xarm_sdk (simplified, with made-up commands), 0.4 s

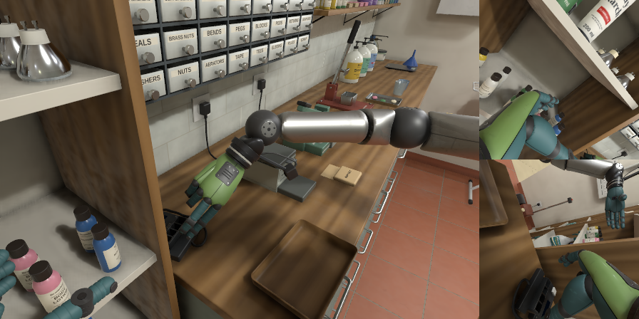R 537 253 109, 44 33 -83, -60 80 1, 96, tips 15 -12 123, 24 105 124, 6 106 125, -10 40 67, -22 39 59. L 364 491 281, 69 -71 -11, -72 -70 2, 96, tips 15 12 123, 21 -106 124, 4 -106 125, -13 -107 122, -28 -104 102. Camera 133 433 518, 70 -48 -53, -55 -84 3
right.set_servo_cartesian([537.3, 252.8, 109.0, 179.5, 33.5, -143.5])
right.set_gripper_position(850)
right.move_thumb(15.0, -12.3, 123.0)
right.move_index(23.8, 105.4, 124.3)
right.move_middle(6.2, 106.3, 125.3)
right.move_ring(-9.7, 39.8, 66.7)
right.move_little(-21.6, 39.3, 59.4)
left.set_servo_cartesian([363.7, 491.2, 281.4, 168.6, -83.5, -34.5])
left.set_gripper_position(850)
left.move_thumb(15.0, 11.9, 123.1)
left.move_index(21.1, -105.6, 124.2)
left.move_middle(4.0, -106.2, 125.3)
left.move_ring(-12.6, -106.9, 121.5)
left.move_little(-28.2, -104.4, 102.2)

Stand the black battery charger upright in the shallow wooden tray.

right.set_servo_cartesian([553.0, 272.9, 87.4, 180.4, 33.9, -142.7])
right.move_thumb(14.9, -12.0, 123.1)
right.move_middle(5.4, 106.3, 125.3)
right.move_ring(-9.8, 39.8, 66.6)
right.move_little(-21.5, 39.3, 59.4)
left.set_servo_cartesian([363.6, 491.2, 281.5, 168.5, -83.6, -34.4])
